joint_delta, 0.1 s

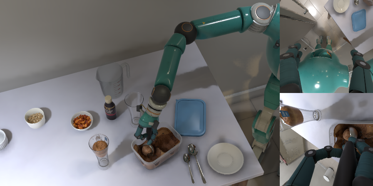R joints 96 73 -79 65 -102 54 46, 715 -475 898, 52 -18 -83, -75 37 -55, 16, tips 0 24 110, 12 64 144, -12 51 147. L joints 156 42 -72 89 -43 104 1, 305 -31 1230, -1 0 -100, 0 -100 0, 126, tips 0 75 145, 12 -74 147, -12 -74 147. Torso joints 415. Camera 1497 54 2443, -51 -33 -79, -47 88 -6

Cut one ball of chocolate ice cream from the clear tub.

R473513511508530443389485t500510481i500484502m500496500 L500497499495499502498500
